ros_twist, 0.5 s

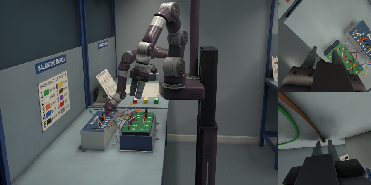R 562 -106 25, 56 53 -64, -68 73 1, 23. L 247 444 339, 21 14 -97, 58 -82 1, 50. Base. Camera 72 1825 696, 11 -96 -24, -99 -11 -2

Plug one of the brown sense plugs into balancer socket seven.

right_twist: {linear: {x: -0.001, y: 0.001, z: -0.015}, angular: {x: 0.00, y: 0.00, z: 0.00}}
right_gripper: {position: 0.023}
left_twist: {linear: {x: -0.001, y: 0.000, z: 0.000}, angular: {x: 0.00, y: 0.00, z: 0.00}}
left_gripper: {position: 0.050}
cmd_vel: {linear: {x: 0.000, y: 0.000}, angular: {z: 0.000}}
